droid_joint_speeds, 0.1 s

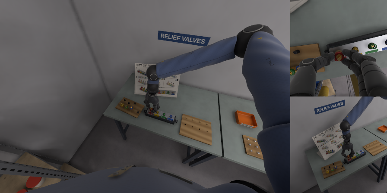R joints 94 16 -118 110 -63 -6 -58, 628 16 78, 0 0 -100, -52 -85 0, 20, tips 0 -22 177, 15 20 178, -15 20 178. Torso joints 863. Base. Camera 135 6 824, 63 8 -77, 12 -99 0

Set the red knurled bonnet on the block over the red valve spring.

[-0.15, 0.08, 0.20, 0.04, -0.20, -0.20, 1.78, 0.97, 0.000, 0.000, 0.000, 0.000, 0.000, 0.000, 0.000, 0.000, 0.000, 0.001, 0.000, 0.000, 0.00]
